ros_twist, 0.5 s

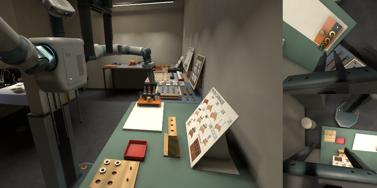R 464 -345 512, 0 0 -100, 0 100 0, 128. L 511 500 212, 20 4 -98, -73 67 -13, 28. Base. Camera 698 -831 528, -20 93 -30, 98 20 -3

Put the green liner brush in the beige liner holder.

right_twist: {linear: {x: 0.000, y: -0.001, z: 0.000}, angular: {x: 0.00, y: 0.00, z: 0.00}}
right_gripper: {position: 0.128}
left_twist: {linear: {x: 0.026, y: -0.047, z: -0.009}, angular: {x: -0.03, y: 0.24, z: -0.01}}
left_gripper: {position: 0.028}
cmd_vel: {linear: {x: 0.000, y: 0.000}, angular: {z: 0.000}}
